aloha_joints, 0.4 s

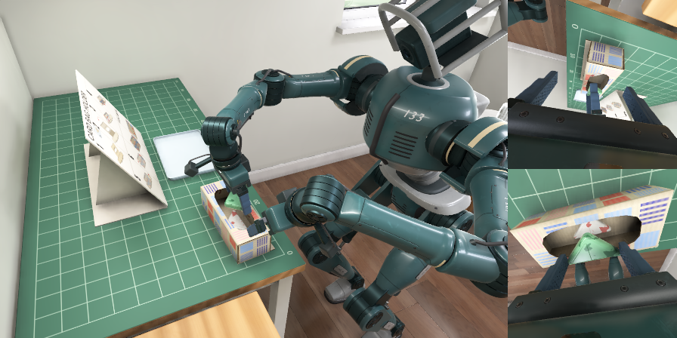R joints 97 6 -91 51 -76 103 45, 540 -41 98, -21 0 -98, 3 -100 -1, 85. L joints 89 42 -75 86 -66 78 135, 520 113 146, 1 -59 -80, 100 2 0, 110. Torso joints 265. Base. Camera 818 569 698, -37 -71 -60, -89 45 3
[1.554, 0.737, -1.312, 1.502, -1.154, 1.361, 2.354, 1.00, 1.691, 0.098, -1.581, 0.882, -1.325, 1.791, 0.783, 0.77, 0.265, 0.000, 0.000, 0.000]

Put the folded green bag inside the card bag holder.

[1.554, 0.737, -1.312, 1.502, -1.154, 1.361, 2.354, 1.00, 1.621, 0.111, -1.608, 0.908, -1.359, 1.720, 0.782, 0.73, 0.265, 0.000, 0.000, 0.000]
